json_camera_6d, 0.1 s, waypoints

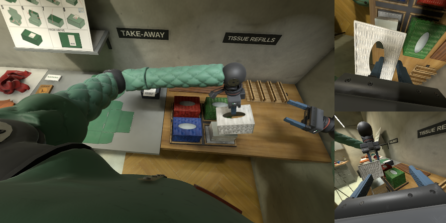R 559 -3 682, -86 -42 27, 50 -73 46, 100. L 313 -15 709, 33 59 74, 13 -81 58, 36. Base. Camera 825, -1 -53 -85
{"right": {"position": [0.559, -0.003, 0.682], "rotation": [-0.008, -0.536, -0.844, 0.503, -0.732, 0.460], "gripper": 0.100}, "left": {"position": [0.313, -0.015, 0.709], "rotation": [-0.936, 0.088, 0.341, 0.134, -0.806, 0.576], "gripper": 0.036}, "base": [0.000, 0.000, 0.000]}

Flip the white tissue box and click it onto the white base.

{"right": {"position": [0.558, -0.004, 0.683], "rotation": [-0.009, -0.534, -0.845, 0.499, -0.735, 0.459], "gripper": 0.100}, "left": {"position": [0.306, 0.001, 0.724], "rotation": [-0.995, -0.006, 0.100, 0.059, -0.839, 0.541], "gripper": 0.020}, "base": [0.000, 0.000, 0.000]}
